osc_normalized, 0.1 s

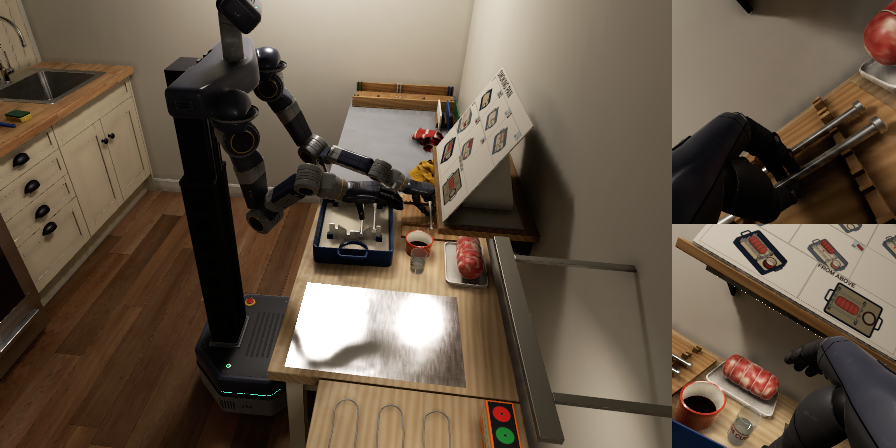R 483 -236 222, 47 21 -85, 87 3 49, 96, tips 15 -12 123, 21 106 124, 4 106 125, -13 107 122, -28 104 102. L 669 59 32, 42 -2 -91, -91 3 -42, 5, tips 15 -36 124, 24 -56 125, 6 -55 126, -10 -40 63, -21 -40 57. Base. Camera 455 -1374 961, -7 82 -57, 100 9 1

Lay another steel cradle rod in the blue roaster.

[0.000, 0.000, 0.000, 0.000, 0.000, 0.000, -1.00, 0.000, 0.000, 0.000, 0.000, 0.000, 0.000, 0.000, 0.000, 0.000, 0.000, 0.000, 0.000, 0.000, 0.000, 0.000, 0.000, 0.000, 0.000, 0.000, 0.000, 0.000, 1.00, 0.000, 0.000, 0.000, 0.000, 0.000, 0.000, 0.000, 0.000, 0.000, 0.000, 0.000, 0.000, 0.000, -0.006, -0.005, 0.000, 0.000, 0.000]
